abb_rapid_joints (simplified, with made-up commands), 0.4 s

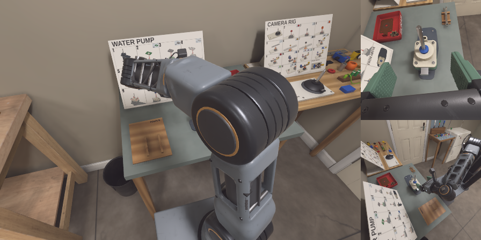R joints -24 10 105 -57 90 -62, 460 5 227, 13 -85 -50, -99 -16 0, 94. Torso joints 424. Base. Head -14 49. Camera 16 147 590, 64 -16 -75, -25 -97 0
MoveAbsJ [-23.9,9.9,104.9,-56.7,89.5,-61.5], v10, fine, tool0;
g_MoveTo 93.6;
Set_torso [424.3];
Set_base [0.0,0.0,0.0];
Set_head [-14.3,48.6];

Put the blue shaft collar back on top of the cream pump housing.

Stop;
